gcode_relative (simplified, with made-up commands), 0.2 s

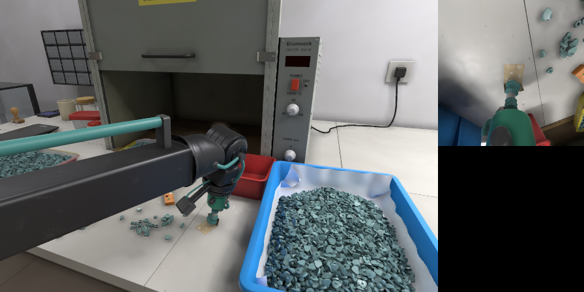R 938 -142 8, 6 19 -98, -11 98 18, 40. Camera 557 -407 373, 78 51 -37, 54 -84 -1

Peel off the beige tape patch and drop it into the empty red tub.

G91 G1 X0.0 Y1.0 Z-2.0
